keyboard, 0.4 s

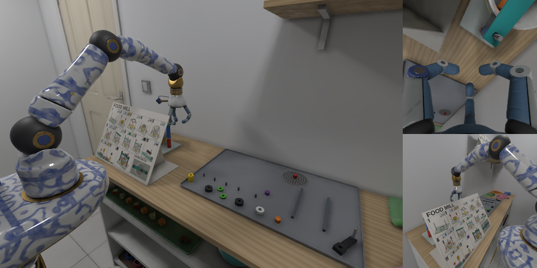R -118 328 944, 1 100 0, 55 -1 84, 39, tips 0 -29 132, 23 13 132, -23 13 132. Base. Camera 504, 0 38 92, 100 0 0

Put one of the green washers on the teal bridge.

> d61 f30 s86 q1 x24 thumb 0 7 -2 index -7 -4 -4 middle 7 -4 -4
